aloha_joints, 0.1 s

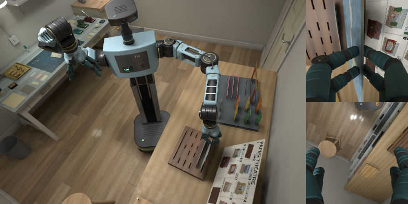R joints -21 146 64 81 -37 115 136, 367 -185 630, 0 0 -100, 0 100 0, 112, tips 19 -66 131, 19 66 131, -19 66 131, -19 -66 131. L joints 94 49 -98 69 -96 81 76, 601 374 252, 14 13 -98, 56 80 19, 0, tips 19 10 132, 19 -3 127, -19 -2 126, -19 13 132. Torso joints 830. Base. Camera 998 146 1162, -61 -5 -79, 8 99 -13
[1.639, 0.849, -1.713, 1.207, -1.672, 1.410, 1.327, 0.00, 0.019, 0.010, 0.132, 0.019, -0.003, 0.127, -0.019, -0.002, 0.126, -0.019, 0.013, 0.132, -0.363, 2.556, 1.119, 1.414, -0.647, 2.010, 2.380, 1.00, 0.019, -0.066, 0.131, 0.019, 0.066, 0.131, -0.019, 0.066, 0.131, -0.019, -0.066, 0.131, 0.830, 0.000, 0.000, 0.000]

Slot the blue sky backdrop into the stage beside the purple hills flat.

[1.602, 0.840, -1.720, 1.202, -1.682, 1.370, 1.330, 0.00, 0.019, 0.000, 0.127, 0.019, 0.004, 0.124, -0.019, 0.004, 0.123, -0.019, 0.008, 0.131, -0.363, 2.556, 1.118, 1.413, -0.647, 2.010, 2.379, 1.00, 0.019, -0.066, 0.131, 0.019, 0.066, 0.131, -0.019, 0.066, 0.131, -0.019, -0.066, 0.131, 0.830, 0.000, 0.000, 0.000]
